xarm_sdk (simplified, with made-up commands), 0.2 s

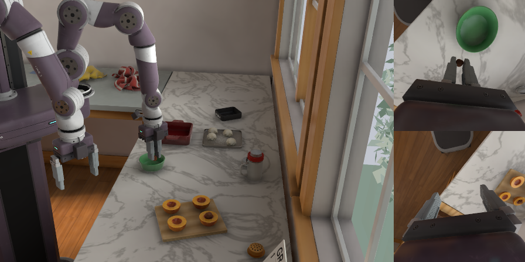R 349 22 219, 0 0 -100, 0 100 0, 94. L 221 391 96, 2 0 -100, 9 100 0, 18. Base. Camera 1293 -438 854, -64 63 -44, 69 72 1
right.set_servo_cartesian([349.4, 22.2, 219.4, -179.9, -0.2, -180.0])
right.set_gripper_position(850)
left.set_servo_cartesian([220.6, 390.6, 96.0, -180.0, 0.9, 175.0])
left.set_gripper_position(162)
base.move(0.0, 0.0, 0.0)

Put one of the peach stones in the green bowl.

right.set_servo_cartesian([349.0, 22.0, 219.7, -179.8, -0.1, -180.0])
left.set_servo_cartesian([174.9, 411.5, 90.6, -180.7, 0.1, 175.0])
left.set_gripper_position(130)
